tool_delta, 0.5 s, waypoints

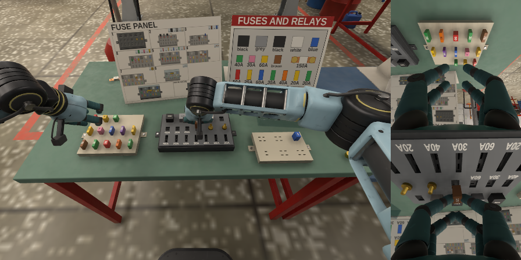R 9 457 421, -3 87 50, -100 -2 -2, 9, tips 18 -10 130, 19 15 131, -19 4 128, -19 -5 128. L -307 383 351, 0 87 50, -100 0 -1, 23, tips 19 20 131, 19 -19 131, -19 -19 131, -19 20 131. Base. Head 0 52. Camera 542, 0 78 62, 100 0 0

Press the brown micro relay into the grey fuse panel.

R508496512497500504491t500526485i500459471m500470477r500529478 L500500500500500500501t500500500i500500500m500500500r500500500 B500500500
